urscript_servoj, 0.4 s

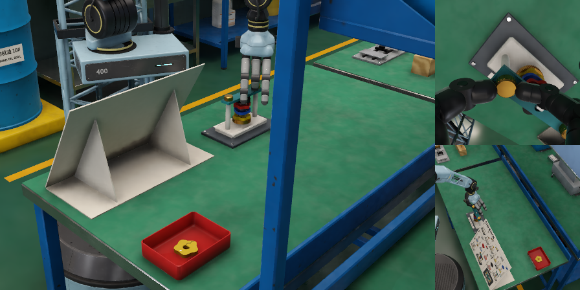R joints -26 19 21 124 -13 39 82, 430 362 977, 3 -1 -100, 91 -42 3, 19, tips 0 -24 158, 30 94 177, 0 19 160, -30 95 176. Torso joints 484. Base. Camera 1905 -309 1640, -83 31 -47, 34 94 2
servoj([-0.4617, 0.3251, 0.3729, 2.1617, -0.2275, 0.6727, 1.4319])
rq_move(223)
set_thumb([0.000, -0.024, 0.158])
set_index([0.030, 0.094, 0.177])
set_middle([0.000, 0.019, 0.160])
set_ring([-0.030, 0.095, 0.176])
set_torso([0.484])
set_base([0.000, 0.000, 0.0000])

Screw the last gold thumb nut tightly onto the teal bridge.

servoj([-0.3148, 0.3438, 0.5345, 2.1634, -0.2993, 0.6730, 0.8927])
rq_move(216)
set_thumb([0.000, -0.027, 0.158])
set_middle([0.000, 0.021, 0.160])
set_base([0.000, 0.000, 0.0004])
